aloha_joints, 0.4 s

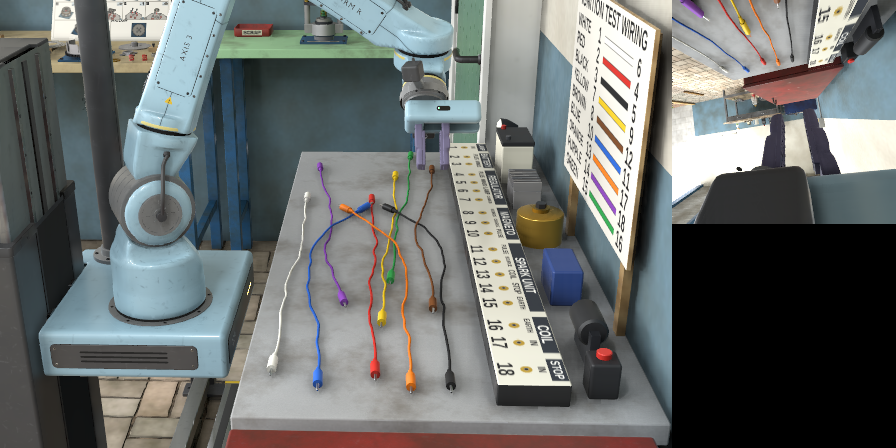R joints -26 14 -26 111 -69 78 -87, 478 -112 205, 0 -75 -67, 100 0 0, 20. Torso joints 435. Base. Camera 412 -1302 597, -5 92 -38, 100 4 -1
[-0.453, 0.250, -0.450, 1.936, -1.207, 1.365, -1.523, 0.28, 0.435, 0.000, 0.000, 0.000]

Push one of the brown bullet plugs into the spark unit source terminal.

[-0.461, 0.247, -0.459, 1.930, -1.206, 1.372, -1.534, 0.28, 0.393, 0.000, 0.000, 0.000]
